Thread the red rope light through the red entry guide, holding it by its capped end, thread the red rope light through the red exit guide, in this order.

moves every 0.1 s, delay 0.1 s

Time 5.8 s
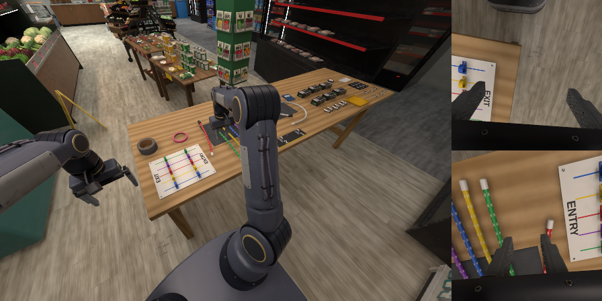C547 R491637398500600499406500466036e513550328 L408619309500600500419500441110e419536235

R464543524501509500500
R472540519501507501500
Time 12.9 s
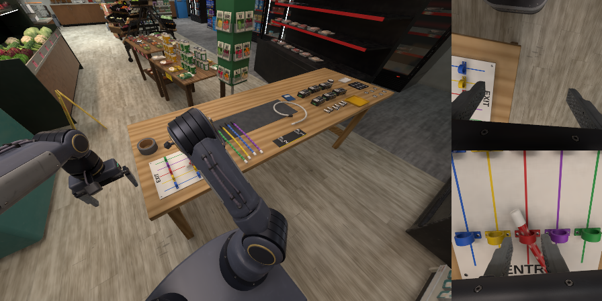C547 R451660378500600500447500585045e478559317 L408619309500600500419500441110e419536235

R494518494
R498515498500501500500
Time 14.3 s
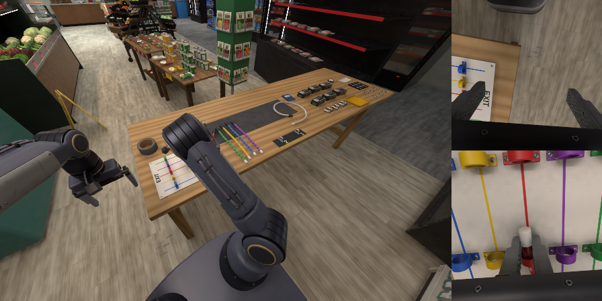C547 R449666377500600500450500586013e476562318 L408619309500600500419500441110e419536235

hold
hold
hold
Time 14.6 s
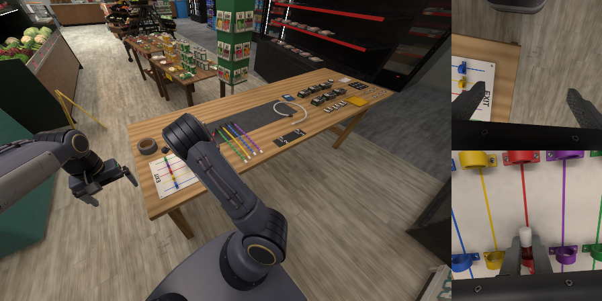C547 R449666377500600500450500586013e476562318 L408619309500600500419500441110e419536235

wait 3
R494499496
R486499491
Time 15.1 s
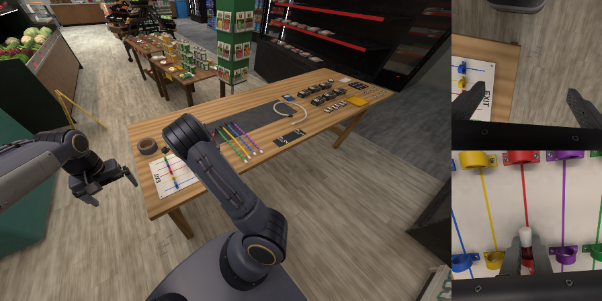C547 R449666377500600500450500586013e476562318 L408619309500600500419500441110e419536235

R476499486
R470498483
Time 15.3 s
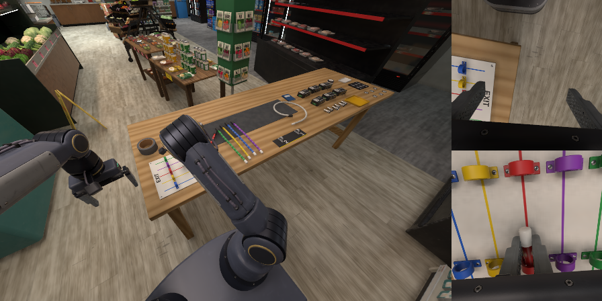C547 R444666374500600500450500586013e473563316 L408619309500600500419500441110e419536235

R473499484
R480499489
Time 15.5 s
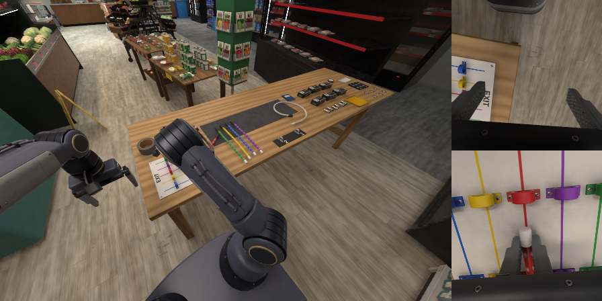C547 R437666370501600500450500586013e470564314 L408619309500600500419500441110e419536235

R490499494
R497499498
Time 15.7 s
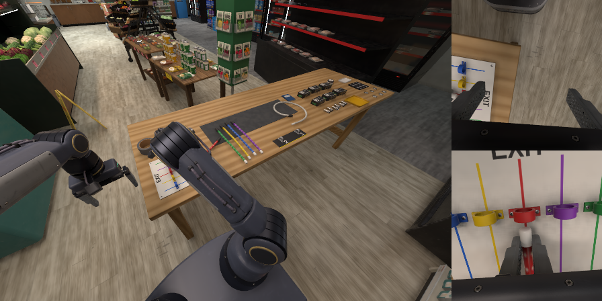C547 R435666369501600500450501586013e469565313 L408619309500600500419500441110e420536235

hold
hold
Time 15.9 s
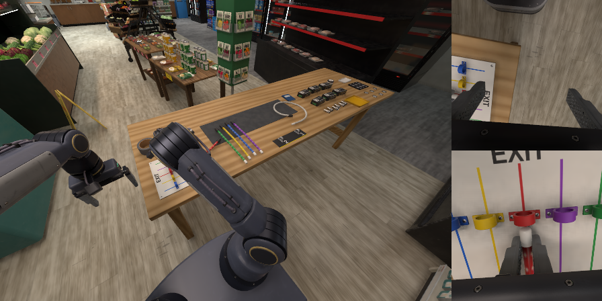C547 R435666369500600500450500586014e469565313 L408619309500600500419500441110e420536235

hold
hold
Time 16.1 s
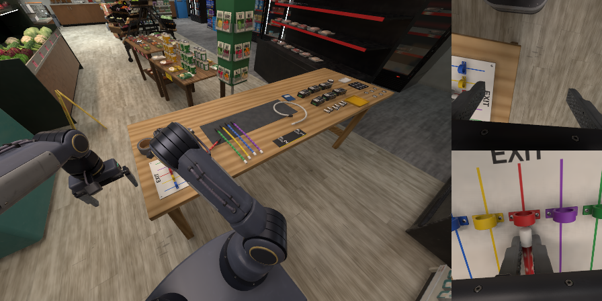C547 R435666369500600500450500586014e469565313 L408619309500600500419500441110e419536235

R501499500
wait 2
R498500497
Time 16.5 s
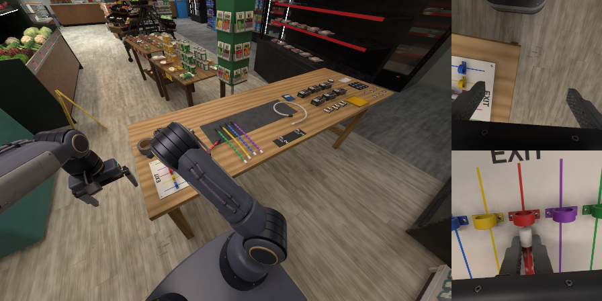C547 R435666369500600500450500586014e469565313 L408619309500600500419500441110e420536235

R494501495
R491501493
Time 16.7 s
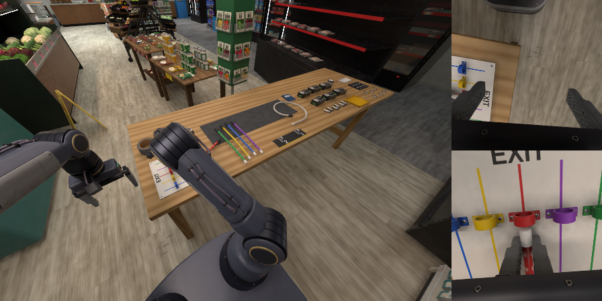C547 R434666368500600500450500586014e469565313 L408619309500600500419500441110e419536235

R491500494500499501518
hold
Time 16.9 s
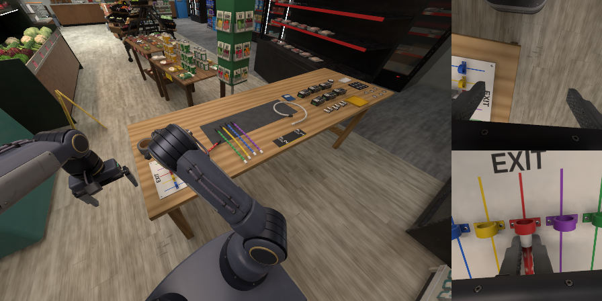C547 R432667367500600500449500586014e468566312 L408619309500600500419500441110e420536235

R498499498500500500500
hold
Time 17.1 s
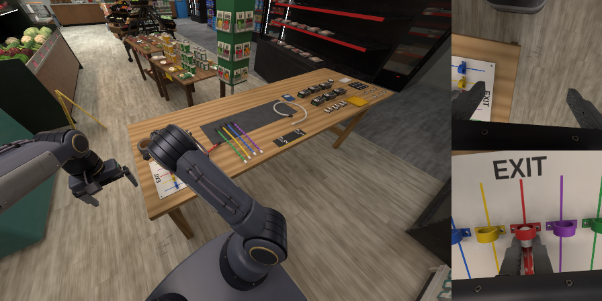C547 R431667367500600500449500586014e468566312 L408619309500600500419500441110e420536235

hold
hold
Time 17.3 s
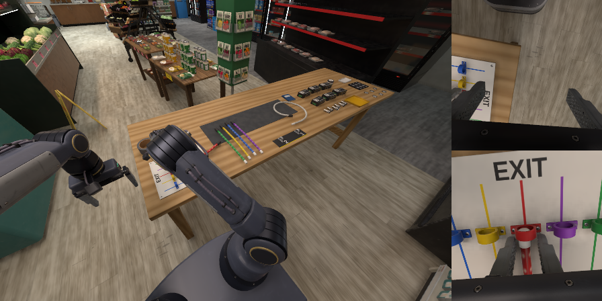C547 R431667367500600500449500586032e468566312 L408619309500600500419500441110e420536235

hold
hold
R506499503
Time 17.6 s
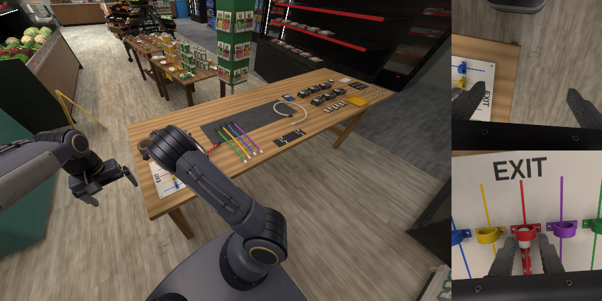C547 R431667367500600500449500586032e468566312 L408619309500600500419500441110e420536235

R513499507
R523499513
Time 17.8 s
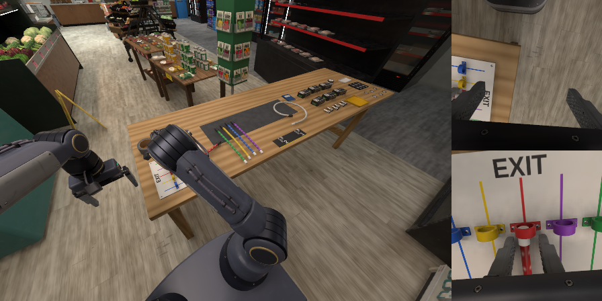C547 R432666368500600500449500586032e468566312 L408619309500600500419500441110e420536235

R530499516
R526499514
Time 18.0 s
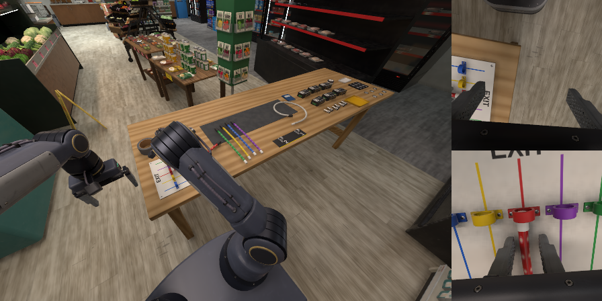C547 R439666372500600500449500586032e472564315 L408619309500600500419500441110e420536235

R518499509
R509499504
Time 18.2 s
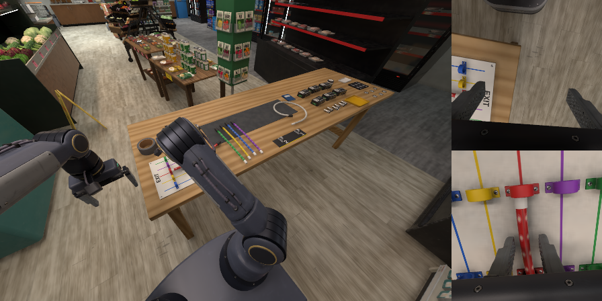C547 R442666373500600499449500586032e473564316 L408619309500600500419500441110e419536235

R504499502
hold
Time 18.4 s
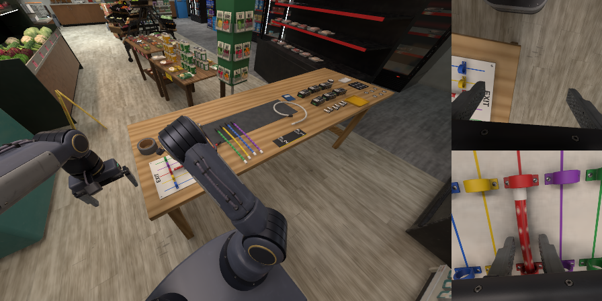C547 R444666374500600500449500586032e474563317 L408619309500600500419500441110e419536235

hold
hold
R501499499500500500468
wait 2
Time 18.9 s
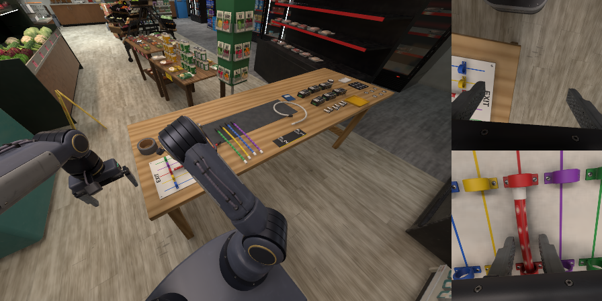C547 R444666374500600500449500586032e474563317 L408619309500600500419500441110e419536235

hold
hold
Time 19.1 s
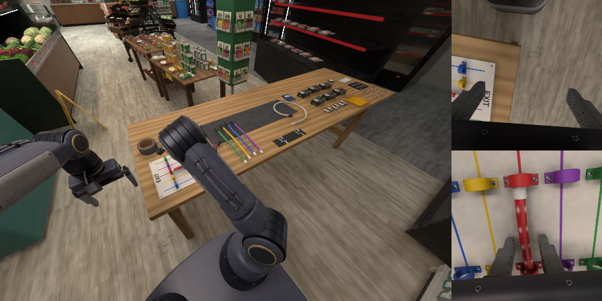C547 R444666374500600499449501586022e474563317 L408619309500600500419500441110e419536235

hold
hold
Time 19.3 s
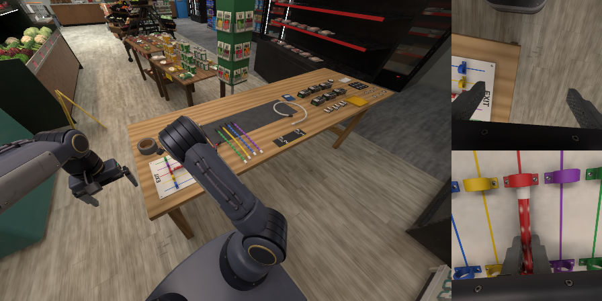C547 R444666374500600499449501586011e474563317 L408619309500600500419500441110e419536235

hold
hold
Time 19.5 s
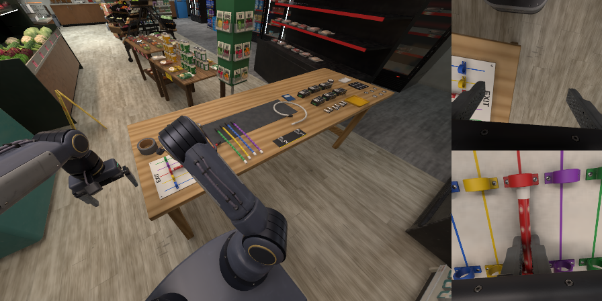C547 R444666374500600499449500586011e474563317 L408619309500600500419500441110e419536235

hold
R497499497
R492499494e493503494
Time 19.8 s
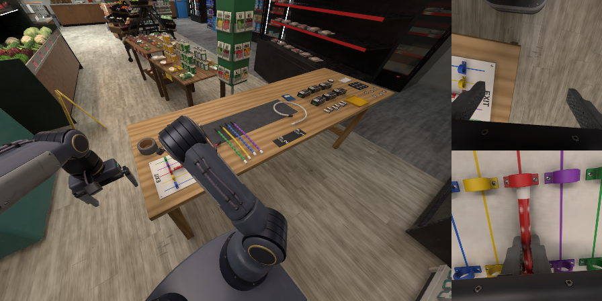C547 R444666374500600499449500586011e474563317 L408619309500600500419500441110e419536235

R485499490
R481499488
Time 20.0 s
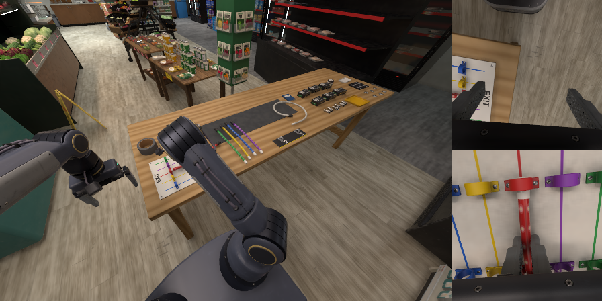C547 R442666373500600499449501586011e471564315 L408619309500600500419500441110e419536235

R480498487
R481498487
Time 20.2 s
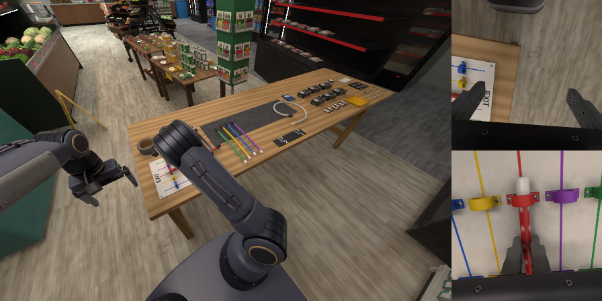C547 R438666371500600500450500586011e471564314 L408619309500600500419500441110e419536235

R484498490
R488499493500500501523
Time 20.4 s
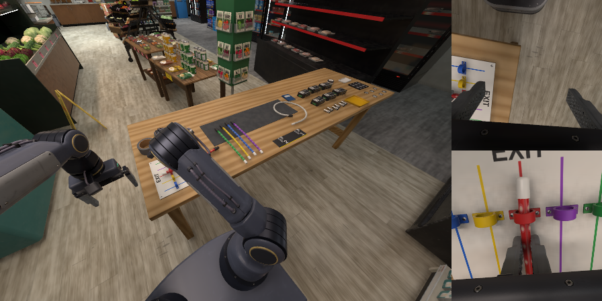C547 R434666369500600500449501586011e469565312 L408619309500600500419500441110e420536235

R494499496
hold
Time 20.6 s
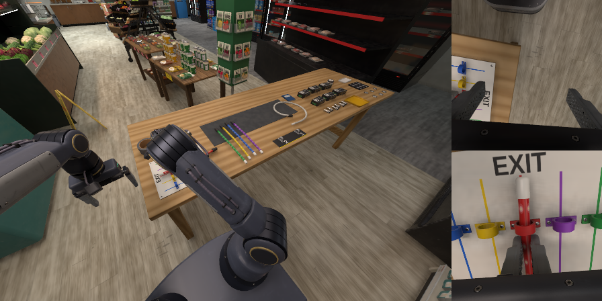C547 R431666367500600499449500586011e468566311 L408619309500600500419500441110e420536235

R501499499
hold
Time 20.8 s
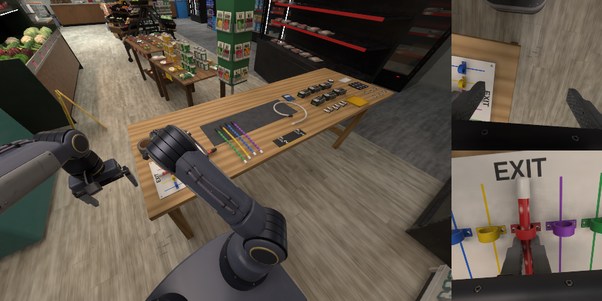C547 R431666367500600499449500586014e468566311 L408619309500600500419500441110e420536235

hold
hold
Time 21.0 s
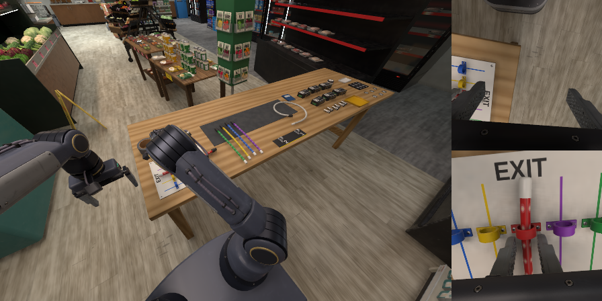C547 R431666367499600499449500586034e468565311 L408619309500600500419500441110e420536235

hold
hold
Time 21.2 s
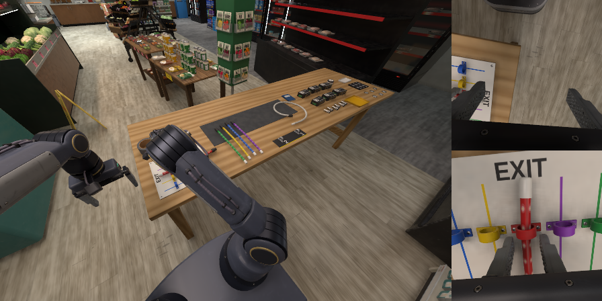C547 R431666367499600499449500586034e468565311 L408619309500600500419500441110e420536235

hold
hold
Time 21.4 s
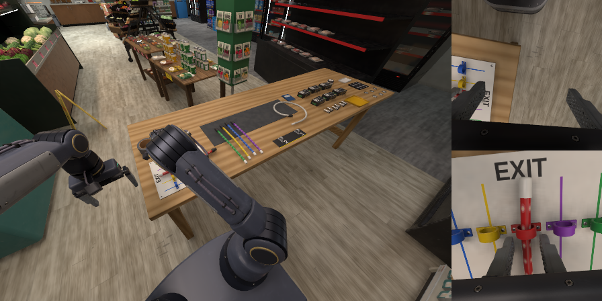C547 R431666367499600499449500586034e468565311 L408619309500600500419500441110e420536235

R501493500
R501485500500500500536
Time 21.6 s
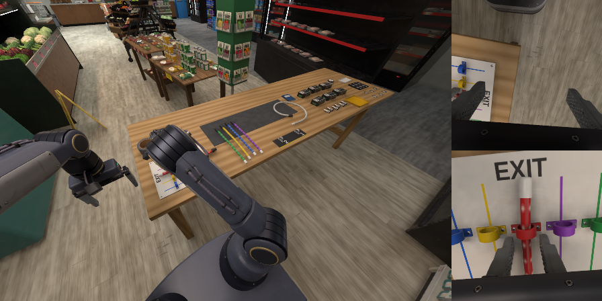C547 R431665367500600499449500586034e468565311 L408619309500600500419500441110e420536235

R501471500
R503461500
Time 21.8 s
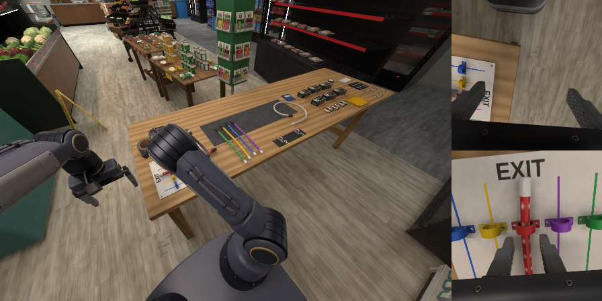C547 R431662367500600499449500586034e469564311 L408619309500600500419500441110e420536235

R504455502
R505455503
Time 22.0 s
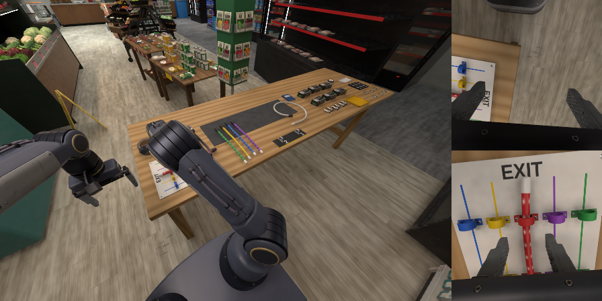C547 R432653367499600499449500586056e471561309 L408619309500600500419500441110e420536235

R505466502
R504479501
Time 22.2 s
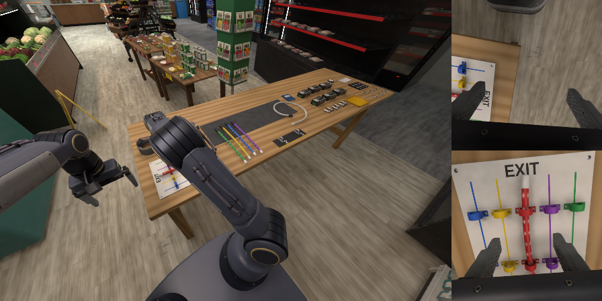C547 R433643368499600500449500586070e475556308 L408619309500600500419500441110e419536235

R502491500
R501496500
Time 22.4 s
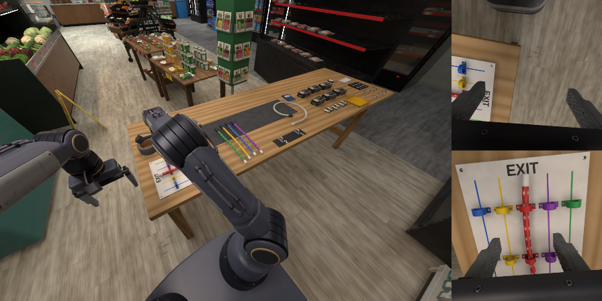C547 R433641368499600499449500586070e476555308 L408619309500600500419500441110e419536235

R501499499
hold
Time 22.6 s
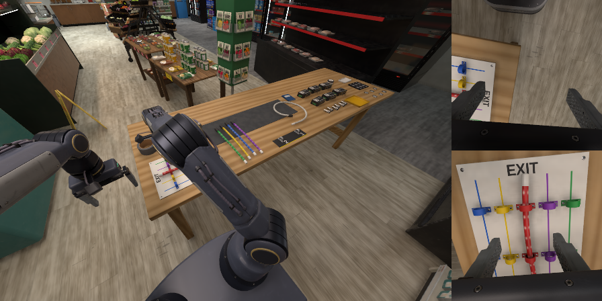C547 R433641368500600499449500586070e476555308 L408619309500600500419500441110e419536235

hold
hold
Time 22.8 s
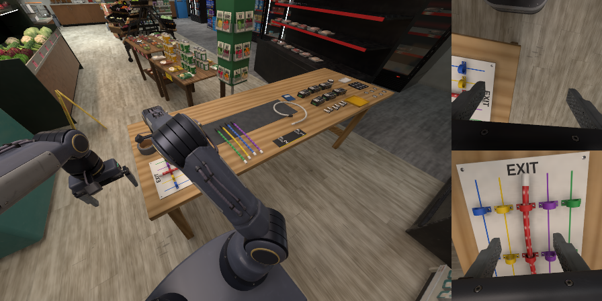C547 R433641368500600499449500586070e476555308 L408619309500600500419500441110e419536235

hold
hold
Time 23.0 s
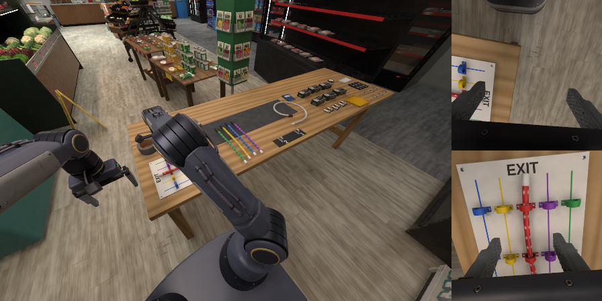C547 R433641368500600499449500586070e476555308 L408619309500600500419500441110e419536235

hold
hold
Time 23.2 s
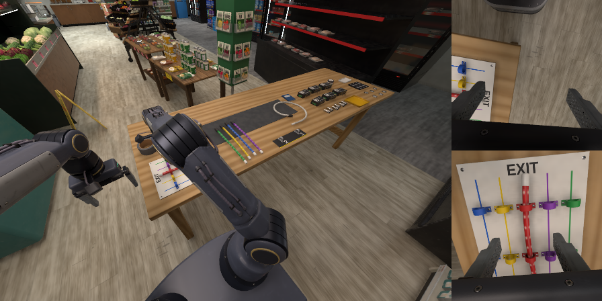C547 R433641368500600499449500586070e476555308 L408619309500600500419500441110e419536235

done
